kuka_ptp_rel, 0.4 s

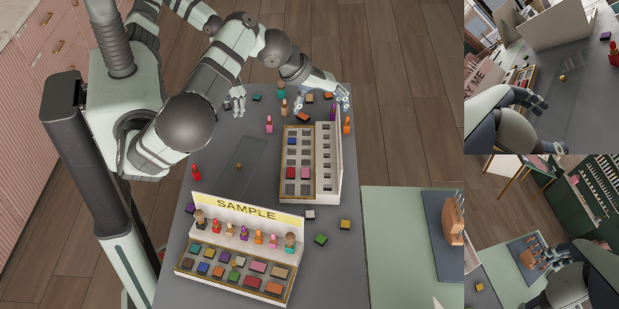R joints 155 39 62 114 73 -16 -19, 461 -187 450, 0 0 -100, 100 0 0, 81, tips 13 -10 103, 18 89 104, 3 90 105, -11 90 102. L joints 131 76 21 128 31 -16 -109, 308 229 121, -20 -9 -98, -37 93 -1, 49, tips 12 -8 104, 20 -70 105, 5 -70 105, -8 -34 55. Torso joints 817. Base. Camera 217 -915 1120, 4 69 -72, 98 -17 -10

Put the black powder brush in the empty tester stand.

R: PTP_REL {A1 -0.16, A2 0.01, A3 -0.07, A4 0.00, A5 -0.10, A6 0.14, A7 -0.01}
L: PTP_REL {A1 2.35, A2 30.11, A3 16.00, A4 -2.27, A5 32.76, A6 -0.64, A7 -9.88}
L: GRIP(49.7)
